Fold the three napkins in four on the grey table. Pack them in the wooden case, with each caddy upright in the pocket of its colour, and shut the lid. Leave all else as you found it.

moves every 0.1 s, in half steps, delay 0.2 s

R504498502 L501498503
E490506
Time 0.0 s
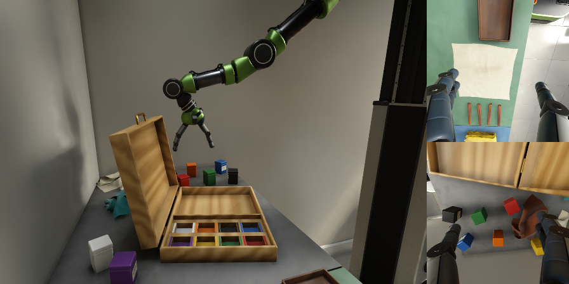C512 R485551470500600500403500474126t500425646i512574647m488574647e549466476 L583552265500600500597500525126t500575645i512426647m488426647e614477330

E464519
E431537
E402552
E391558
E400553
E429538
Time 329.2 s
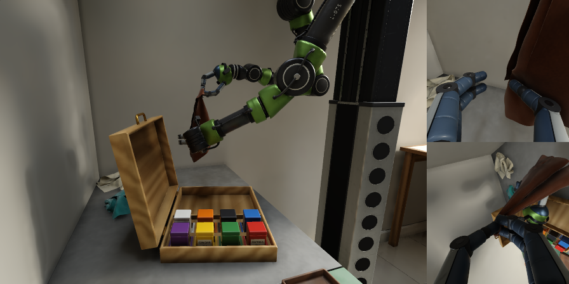C512 R495498489428559464565576494000t500495642i512505645m488506645e629492533 L478548487450519584586500551038t500528646i512473647m488473647e562489419

L515500465489506523500
L518502460487508528500
L517502458485510531500
L518502460484510531500
L516502462482508534500
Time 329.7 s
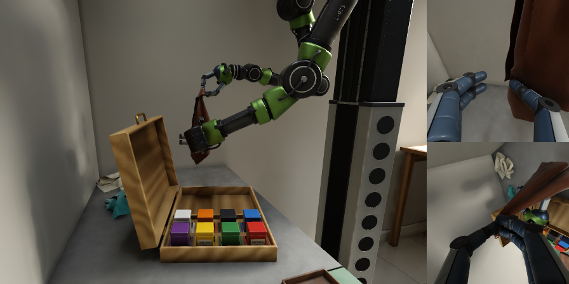C512 R495498489428559464565576494000t500495642i512505645m488506645e629492533 L480548483450518585587512548038t500528646i512473647m488473647e566491417

L514502467482508534500
L515502471482508534500
L514500474484508533500
L515502476484508533500
L513502478485508535500
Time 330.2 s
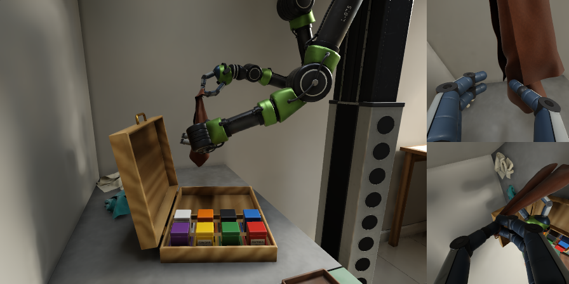C512 R495498489428559464565576494000t500495642i512505645m488506645e629492533 L483549476452516586584536540038t500528646i512473647m488473647e571493415

L512502479484506533500
L509502484485506531500
L507500489489504523500
L506500494493504515500
hold
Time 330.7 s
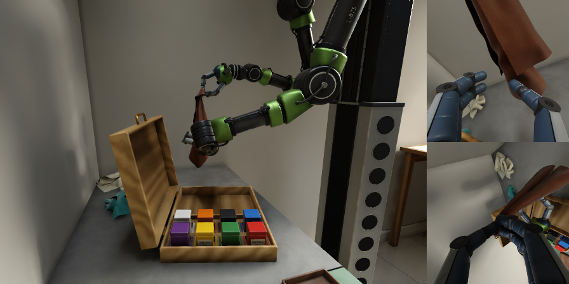C512 R495498489428559464565576494000t500495642i512505645m488506645e629492533 L485549471453514587574559531038t500528646i512473647m488473647e576495414

hold
hold
hold
hold
hold
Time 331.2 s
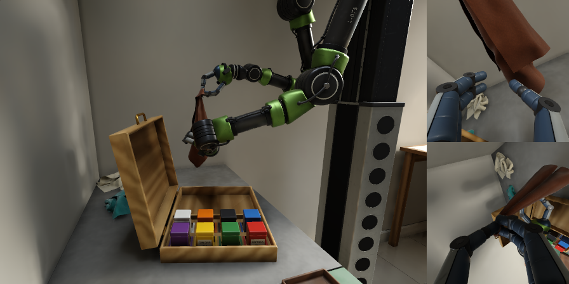C512 R495498489428559464565576494000t500495642i512505645m488506645e629492533 L485549471453514587572564528038t500528646i512473647m488473647e578495414

hold
hold
hold
hold
hold
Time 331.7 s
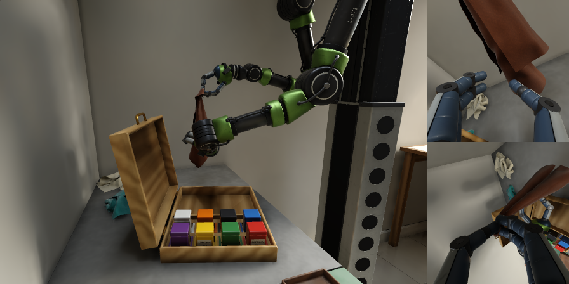C512 R495498489428559464565576494000t500495642i512505645m488506645e629492533 L485549471453514587572564528038t500528646i512473647m488473647e578495414

hold
hold
hold
hold
hold
hold
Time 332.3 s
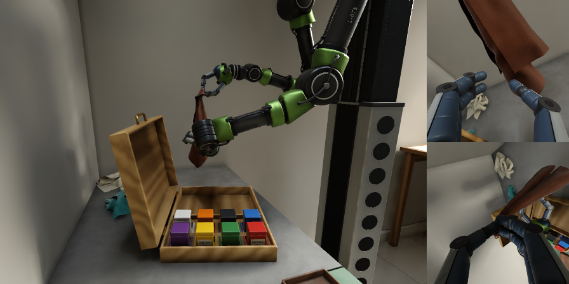C512 R495498489428559464565576494000t500495642i512505645m488506645e629492533 L485549471453514587572564528038t500528646i512473647m488473647e578495414

hold
hold
hold
L499500504
L499502509500498500500
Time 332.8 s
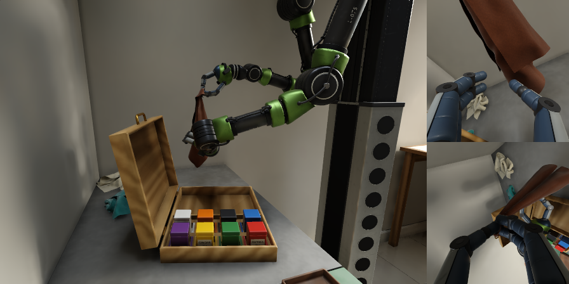C512 R495498489428559464565576494000t500495642i512505645m488506645e629492533 L485549471453514587572564528038t500528646i512473647m488473647e578495414

L495504517
L495506521
L492504526
L493502528
L494500530
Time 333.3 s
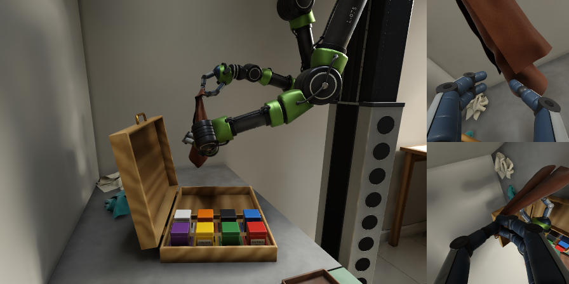C512 R495498489428559464565576494000t500495642i512505645m488506645e629492533 L484550473452514587572564529038t500528646i512473647m488473647e577495414

L494498530
L494498530
L494498530
L494498530
L492498531
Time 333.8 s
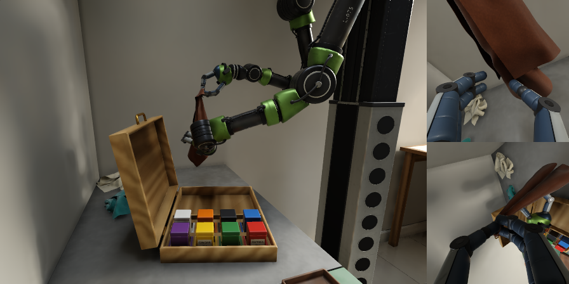C512 R495498489428559464565576494000t500495642i512505645m488506645e629492533 L483550478452514587571564529038t500528646i512473647m488473647e574494416

L492498531
L491496529
L493496528
L494496530
L494494530
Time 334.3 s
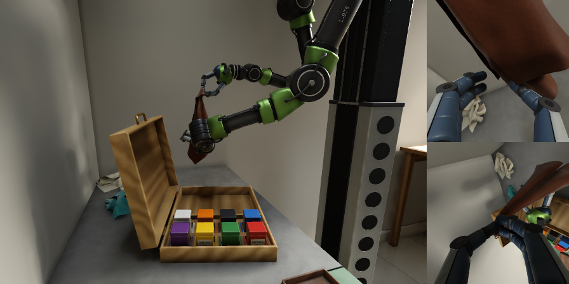C512 R495498489428559464565576494000t500495642i512505645m488506645e629492533 L481550484452514587571564529038t500528646i512473647m488473647e571493418

L493492528
L494492524
L494494519
hold
L500498506
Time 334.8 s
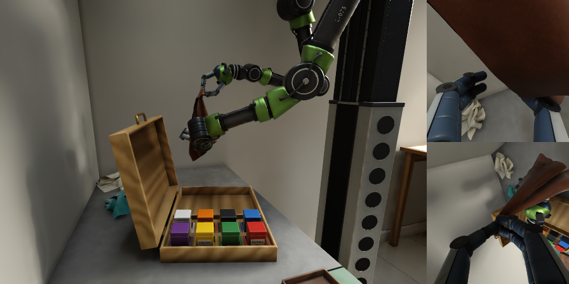C512 R495498489428559464565576494000t500495642i512505645m488506645e629492533 L479549490452514587571564529038t500528646i512473647m488473647e569492420

hold
hold
hold
hold
hold
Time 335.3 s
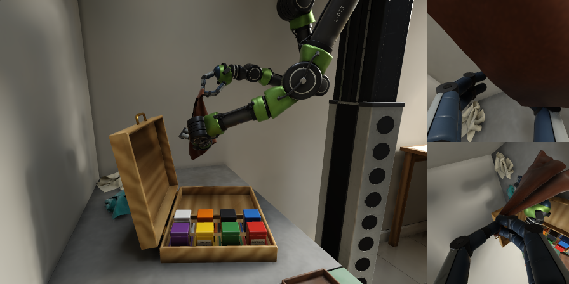C512 R495498489428559464565576494000t500495642i512505645m488506645e629492533 L479549491452514587572564529038t500528645i512473647m488473647e568492421

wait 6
Lt500498500i500502500m500502500
L502498499t500495499i500504499m500505499
L502496499t500499500i500501500m500501500
Lt500495499i500505499m500505499
L502496499t500499500i500502500m500501500
Lt500496499i500503499m500503499
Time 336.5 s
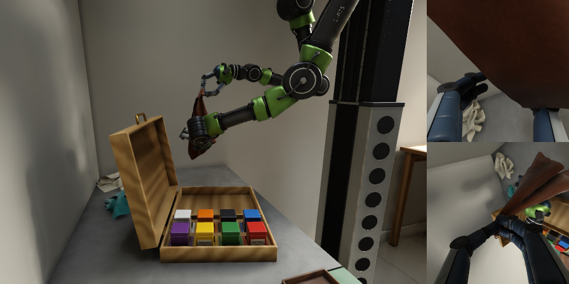C512 R495498489428559464565576494000t500495642i512505645m488506645e629492533 L479549491452514587572564529033t500526645i512475646m488476646e568492421

Lt500499501i500501501m500501501
Lt500498500i500501500m500502500
L502496499t500493498i500506499m500506499
Lt500486495i500512497m500512497
Lt500487495i500511497m500511497
Lt500490496i500509497m500509497
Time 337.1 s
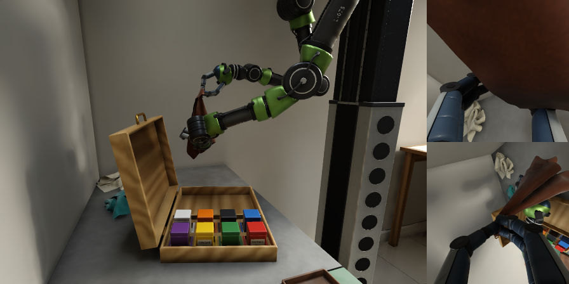C512 R495498489428559464565576494000t500495642i512505645m488506645e629492533 L479548491452514587572564529021t500519644i512480646m488481646e568492421

L502496499t500495499i500505499m500505499
Lt500498501
L502496499t500498501i500502500m500502500
L502496499t500497500i500504500m500503500
Lt500496499i500504499m500504499
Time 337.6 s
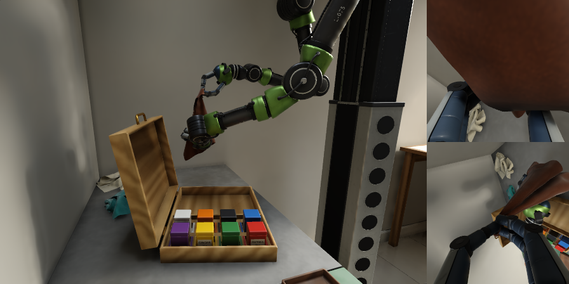C512 R495498489428559464565576494000t500495642i512505645m488506645e629492533 L478548491452514587572564529000t500507641i512491643m488492643e568492421

L502496499t500495499i500505499m500505499
L502496499t500497499m500503499
L502494499t500495498i500505499m500504499
Lt500494498i500506498m500504499
Lt500495498
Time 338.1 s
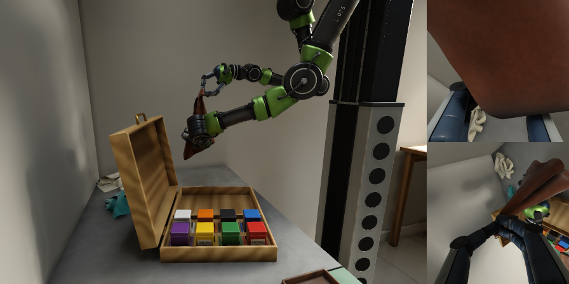C512 R495498489428559464565576494000t500495642i512505645m488506645e629492533 L478548491452514587572564529000t500505641i512493644m488495643e569492420

Li500506498
L503498501t500495498m500504499
Lt500494497i500507497m500505498
L503496501t500493497
L502496499i500507497m500505498
hold
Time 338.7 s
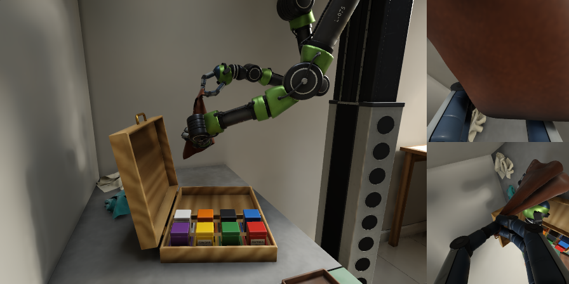C512 R495498489428559464565576494000t500495642i512505645m488506645e629492533 L478547492452514587572564529000t500504641i512493644m488496644e569492420

Li500508497
Lm500505498
hold
Lt500493497
hold
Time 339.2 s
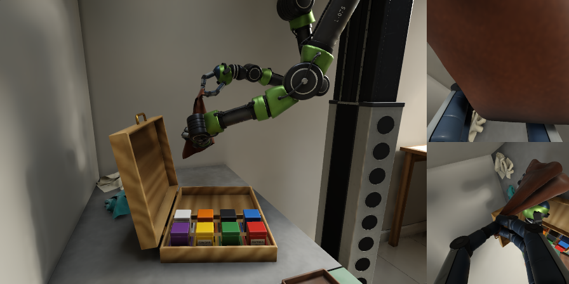C512 R495498489428559464565576494000t500495642i512505645m488506645e629492533 L478547492452514587572564529000t500504641i512493644m488497644e569492420

hold
Lm500506498
Lt500492497
hold
Li500509496
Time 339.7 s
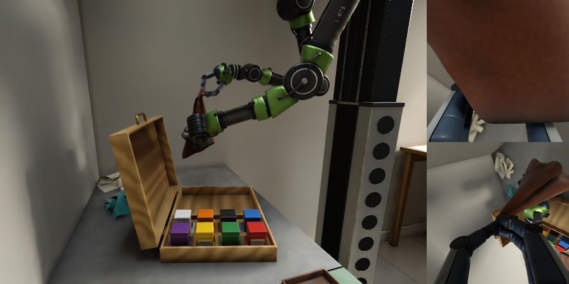C512 R495498489428559464565576494000t500495642i512505645m488506645e629492533 L478547492452514587572564529000t500504642i512493645m488497644e569492420

Lt500492496
Li500510496m500507497
hold
hold
hold
hold
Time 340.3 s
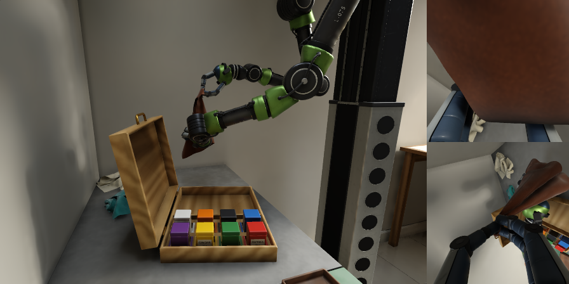C512 R495498489428559464565576494000t500495642i512505645m488506645e629492533 L478547492452514587572564529000t500503642i512493645m488497644e569492420

hold
hold
hold
L504498494
L506498487499498503500
L509498478498496505500
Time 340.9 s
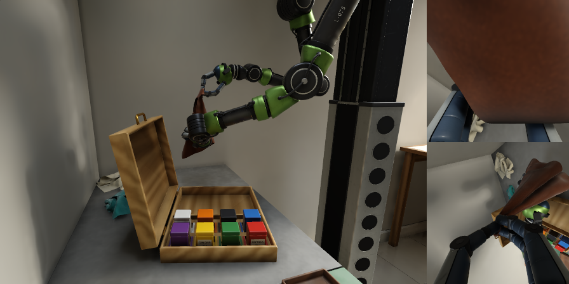C512 R495498489428559464565576494000t500495642i512505645m488506645e629492533 L478547492452514587572564529000t500504642i512493645m488497644e569492420

L513496470498494505500
L513494466498494505500
L514494463498492505500
L514494463496492506500
L514494463496492506500
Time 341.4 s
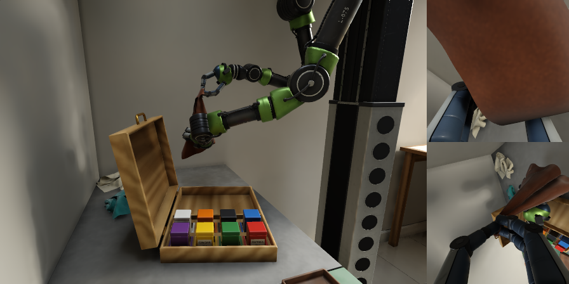C512 R495498489428559464565576494000t500495642i512505645m488506645e629492533 L480547488450514585569565530000t500504642i512493645m488497644e573494419

L514494463496494508500
L514494463498494507500
L514494463498494505500
L514492463496492506500
L514490463494492506500
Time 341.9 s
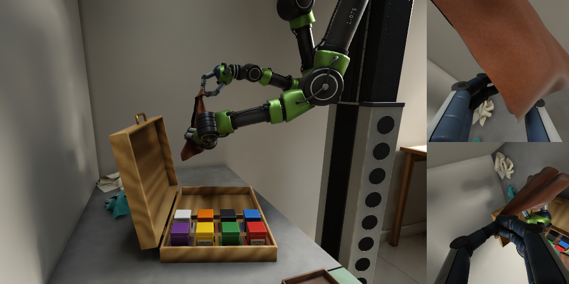C512 R495498489428559464565576494000t500495642i512505645m488506645e629492533 L482546480445514583565569531000t500504642i512493645m488497644e581496416

L517490464494492506500
L518488466494494506500
L518488466493494505500
L518488466495494504500
L518488468495492504500
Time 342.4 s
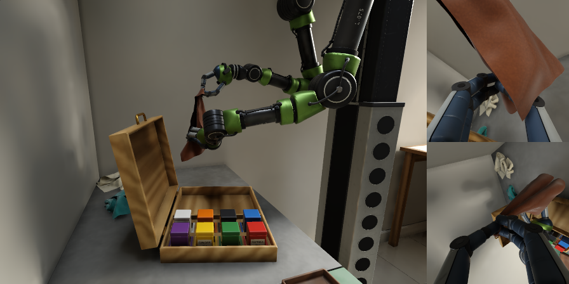C512 R495498489428559464565576494000t500495642i512505645m488506645e629492533 L484545474441515580562572532000t500504642i512493645m488497644e588498414

L520488467494492506500
L520486467494492506500
L523484469494494506500
L521484469494494506500
L521484469493494505500
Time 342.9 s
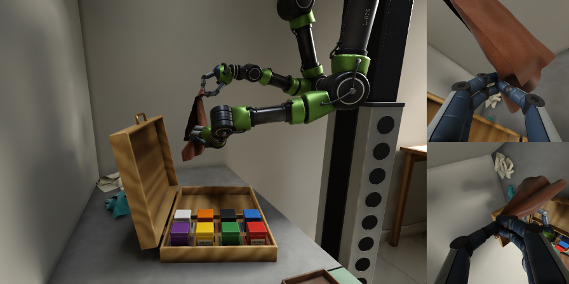C512 R495498489428559464565576494000t500495642i512505645m488506645e628492533 L487542467437516576557576532000t500503642i512493645m488497644e596499413

L521482469493492505500
L522482471495492504500
L522482473496494506500
L519484476496494506500
L516486479
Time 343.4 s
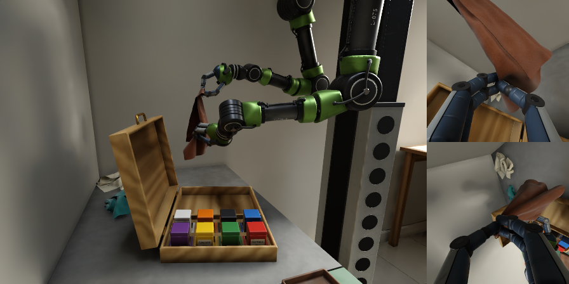C512 R495498489428559464565576494000t500495642i512505645m488506645e628492533 L490540461434517573554579531000t500503642i512493645m488497644e603499413

hold
hold
hold
hold
hold
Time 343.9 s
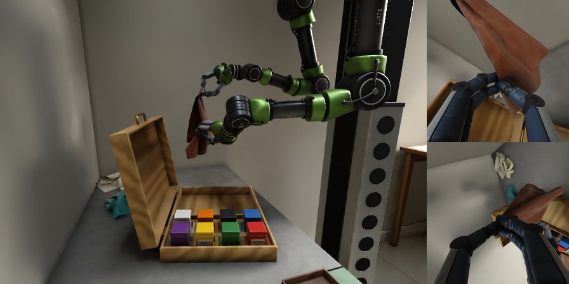C512 R495498489428559464565576494000t500495642i512505645m488506645e628492533 L493537457431517570551581530000t500503642i512493645m488497644e608499413

hold
hold
hold
hold
hold
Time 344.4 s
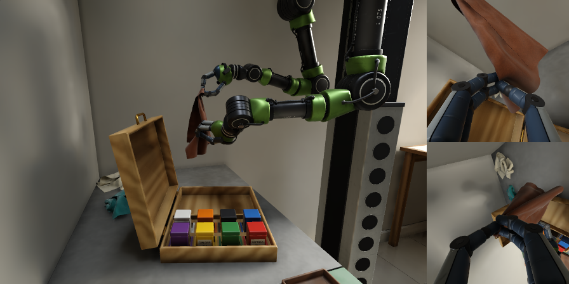C512 R495498489428559464565576494000t500495642i512505645m488506645e628492533 L493537457431517570551581530000t500503642i512493645m488497644e608499413

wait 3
L503500501
L501500504t500495498i500506498m500503499
L500502506498500501500t500505501i500498500m500495501
L499504509t500510503i500494501m500491502
L499504509t500518503i500485501m500484502
L499504509t500509502i500493501m500492501
L501502508t500511501i500489501m500488501
L500502506t500507500m500492500
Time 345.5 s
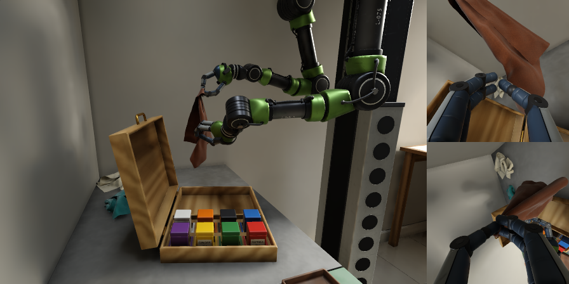C512 R495498489428559464565576494000t500495642i512505645m488506645e628492533 L493538458431517570550581530007t500512645i512488646m488489646e608499412

Lt500506500
L501500502
Lm500499500
hold
hold
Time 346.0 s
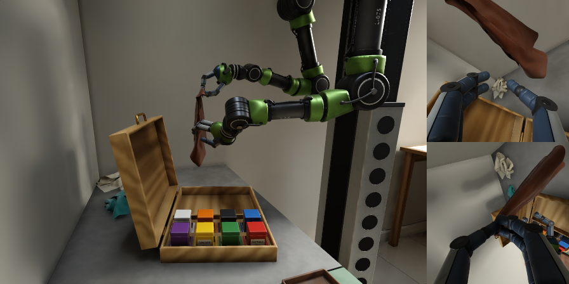C512 R495498489428559464565576494000t500495642i512505645m488506645e628492533 L493538459431517570550581530029t500524645i512478647m488478647e607499412

hold
hold
hold
hold
hold
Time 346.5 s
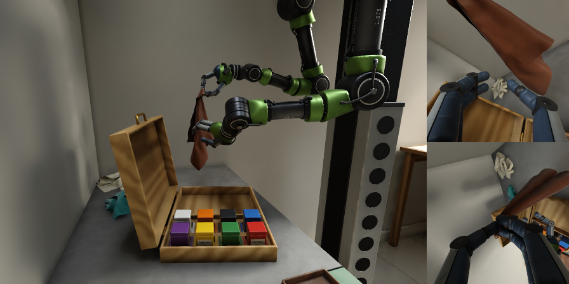C512 R495498489428559464565576494000t500495642i512505645m488506645e628492533 L493538459431517570550581530030t500524645i512477647m488477647e607499412

hold
hold
hold
hold
hold
